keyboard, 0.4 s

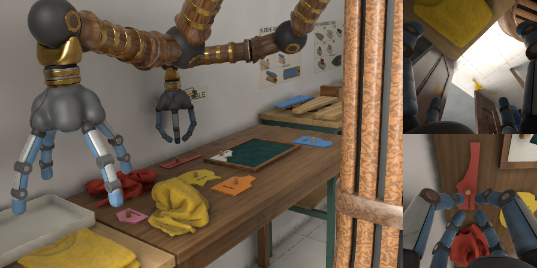R -114 413 1502, 1 100 0, 7 0 -100, 31, tips 0 -26 178, 26 0 179, 0 25 179, -26 0 179. L -240 273 718, 0 100 0, 66 0 75, 195, tips 0 110 179, 110 0 179, 0 -110 179, -110 0 179. Base. Camera 514, -2 26 97, 100 6 0

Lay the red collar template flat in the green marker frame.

R> a5
